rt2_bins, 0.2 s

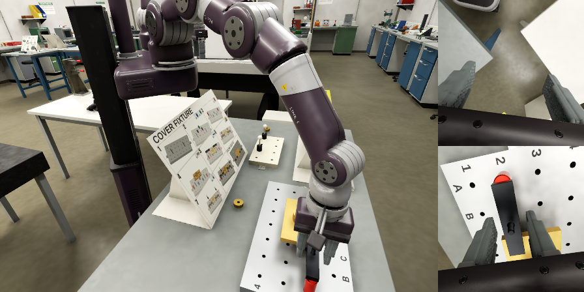R 221 -660 77, -1 1 -100, -77 64 1, 42. L 277 330 334, -1 0 -100, -1 100 0, 94. Base. Camera -58 -899 521, 28 82 -49, 94 -34 -4

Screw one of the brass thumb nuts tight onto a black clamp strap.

0 128 128 137 128 128 128 141 128 128 128 128 128 128 0 128 128 128
